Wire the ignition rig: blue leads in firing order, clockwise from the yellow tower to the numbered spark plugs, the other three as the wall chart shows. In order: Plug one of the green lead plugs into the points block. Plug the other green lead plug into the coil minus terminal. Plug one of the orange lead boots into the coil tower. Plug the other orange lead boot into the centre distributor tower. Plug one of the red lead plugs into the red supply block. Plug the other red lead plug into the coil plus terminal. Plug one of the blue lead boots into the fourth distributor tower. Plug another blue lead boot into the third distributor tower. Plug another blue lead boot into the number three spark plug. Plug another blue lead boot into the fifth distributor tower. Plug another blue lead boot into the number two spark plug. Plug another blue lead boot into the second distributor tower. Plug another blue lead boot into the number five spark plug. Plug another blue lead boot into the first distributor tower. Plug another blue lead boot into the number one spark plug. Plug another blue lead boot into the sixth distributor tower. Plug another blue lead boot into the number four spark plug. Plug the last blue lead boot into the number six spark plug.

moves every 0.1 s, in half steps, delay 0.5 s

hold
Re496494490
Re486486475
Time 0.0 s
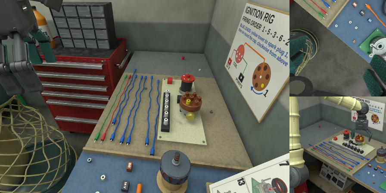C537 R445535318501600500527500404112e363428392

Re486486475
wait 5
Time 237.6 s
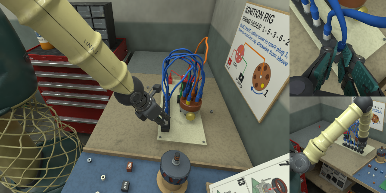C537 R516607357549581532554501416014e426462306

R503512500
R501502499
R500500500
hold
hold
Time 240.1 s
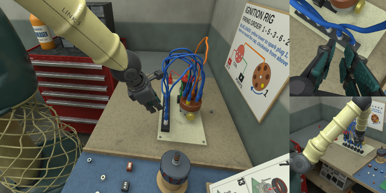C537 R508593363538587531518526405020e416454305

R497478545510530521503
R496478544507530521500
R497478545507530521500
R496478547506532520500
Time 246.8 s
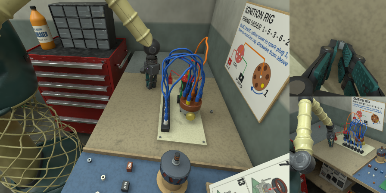C537 R507623443500600501449499586014e428475433

R494482497524494470500
R493486499523494472500
R492488494521494476500
R493492493520494477500
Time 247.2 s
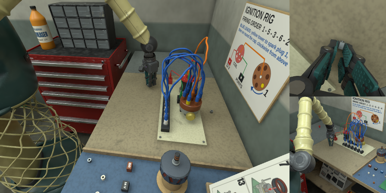C537 R506618443509599507447499585014e426468427

R492492494521494476500e552528337
R490494496521492476500e546540349
R490494496524492473500e546556351
R489498494525492472500e546576349
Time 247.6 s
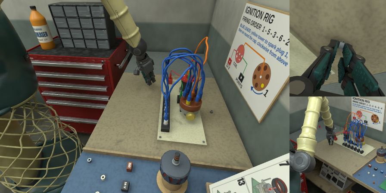C537 R505614442529593524443497582014e433458400

R489500492525492472500e544594349
R489504492524494470500e539606359
R490506493525494469500e534614373
R489508494527492470500e525618384
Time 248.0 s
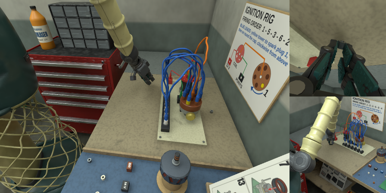C537 R503612441543582538438496578014e443462368

R489512494527490470500e520632390
R490514493527492470500e514634404
R493518493524494473500e508618424
R493520496518494479500
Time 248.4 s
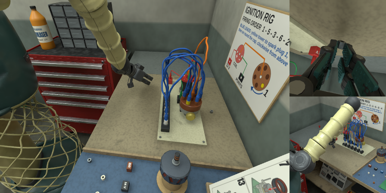C537 R501612439556563553434496575014e452479338

R494522500510496487500
R496522501
R499522501
R497520500
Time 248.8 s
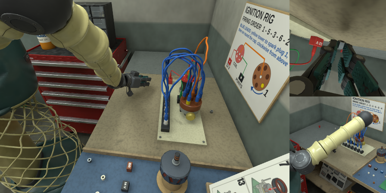C537 R499613438565539565430498571014e456504317

R500512500
R500504500
hold
hold
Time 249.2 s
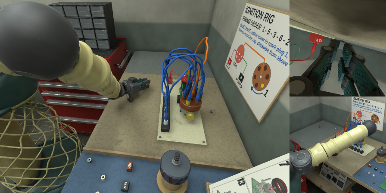C537 R499617437567526570428500569014e457518311

R499502501500500500510
hold
hold
hold
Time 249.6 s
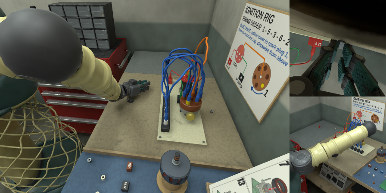C537 R499620437567526570428500569014e458520311

R499494499
R494482494
R489470489500500500510
R486460486
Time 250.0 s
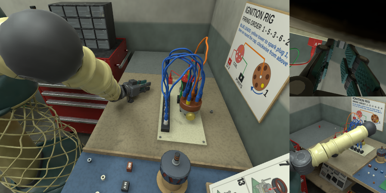C537 R499620437567526570428500569024e458520312

R482452484500500500531
R477438477e469454460
R472426472500500500527
R472424472
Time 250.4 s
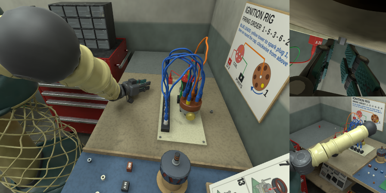C537 R498618436567526570428500569024e457519310

R473432476500500500514
R482450482
R490468490
R496486496
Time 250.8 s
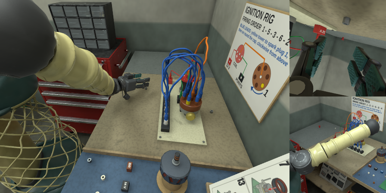C537 R494606431567526570428500569058e452512303

hold
hold
hold
hold
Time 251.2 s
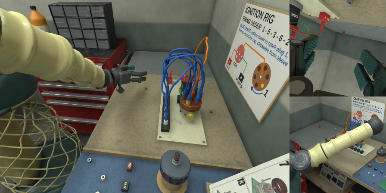C537 R489593426567526570428499569081e443504293

hold
hold
hold
R499500501
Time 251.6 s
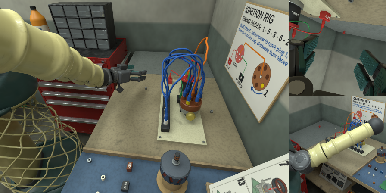C537 R488592426567526570428499569081e442503292

hold
hold
hold
hold
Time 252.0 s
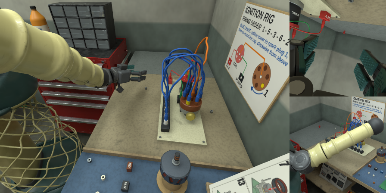C537 R488592426567526570428499569081e442503292

done
